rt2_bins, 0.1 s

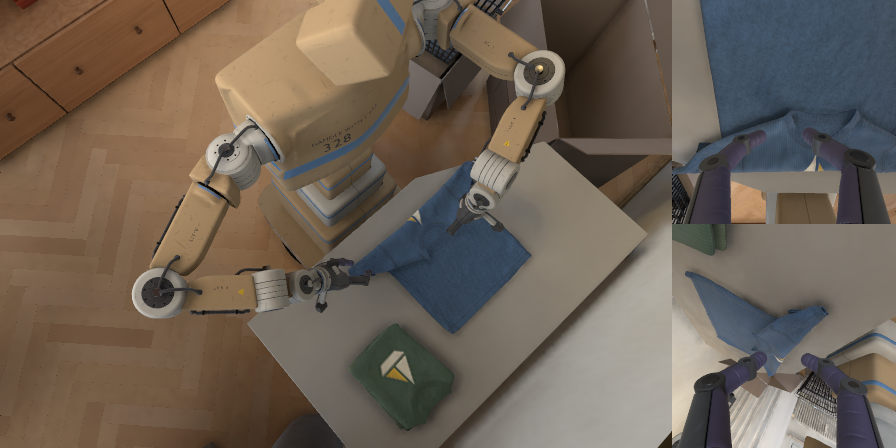R 336 -196 835, 15 65 -75, -88 -26 -40, 39, tips 0 -28 146, 0 28 147. L 411 101 787, -2 -4 -100, 12 -99 4, 41, tips 0 30 146, 0 -28 146. Base. Camera 464 -358 1941, -22 17 -96, 65 76 -2

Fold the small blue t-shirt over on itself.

0 128 128 128 128 128 128 175 128 128 128 128 128 128 129 126 123 130 128 121 171 128 128 128 128 128 128 128 128 128
